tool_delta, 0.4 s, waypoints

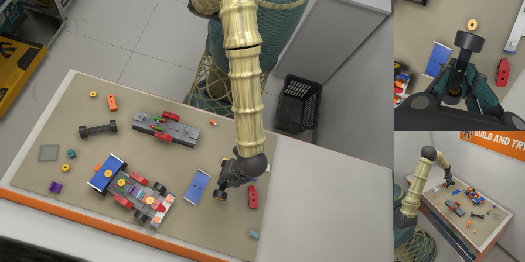R 211 956 240, -12 99 3, 95 13 -30, 21. Base. Camera 1083, 10 91 41, 99 -11 0

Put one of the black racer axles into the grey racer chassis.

R530461478498501499479 B500500500
